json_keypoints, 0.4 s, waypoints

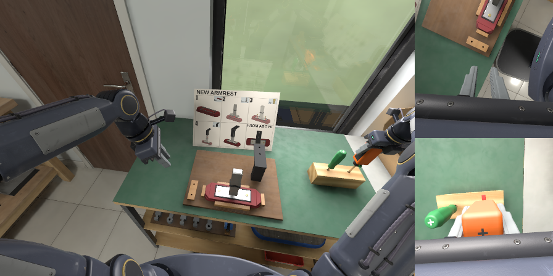R 527 -579 196, 27 -2 -96, -6 -100 0, 42. L 378 153 282, 8 -30 -95, -97 -25 -1, 21. Base. Camera 54 4 718, 70 5 -71, 6 -100 0
{"right": {"points": [494.8, -576.5, 311.9, 529.1, -547.8, 196.4, 525.1, -609.5, 196.4]}, "left": {"points": [368.4, 189.4, 396.0, 358.7, 148.3, 281.8, 398.0, 158.6, 282.0]}, "base": [0.0, 0.0, 0.000]}

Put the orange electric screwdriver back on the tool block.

{"right": {"points": [494.6, -576.1, 284.6, 528.6, -552.3, 169.0, 525.3, -604.1, 169.1]}, "left": {"points": [368.8, 190.7, 396.0, 358.6, 149.2, 282.0, 397.9, 159.5, 282.0]}}
